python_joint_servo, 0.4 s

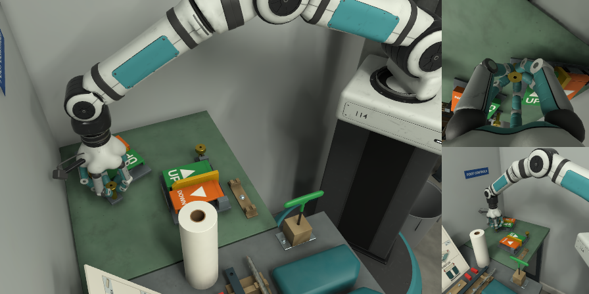R joints 45 60 62 0 58 107, 547 -489 55, 0 1 -100, -88 -47 0, 22, tips 0 -18 146, 16 -9 145, 14 12 145, -8 18 145, -19 -2 145. Torso joints 678. Base. Camera 918 60 754, -61 -40 -69, -54 84 0
arm.servo_j([0.791, 1.047, 1.080, 0.006, 1.015, 1.860])
arm.gripper.move(0.022)
arm.move_thumb(0.000, -0.018, 0.146)
arm.move_index(0.016, -0.009, 0.145)
arm.move_middle(0.014, 0.012, 0.145)
arm.move_ring(-0.008, 0.018, 0.145)
arm.move_little(-0.019, -0.002, 0.145)
torso.move(0.678)
base.move(0.000, 0.000, 0.000)

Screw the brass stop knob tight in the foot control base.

arm.servo_j([0.791, 1.034, 1.085, 0.004, 1.023, 1.873])
arm.move_thumb(0.000, -0.020, 0.146)
arm.move_index(0.017, -0.009, 0.145)
arm.move_middle(0.014, 0.013, 0.145)
arm.move_little(-0.020, -0.002, 0.145)
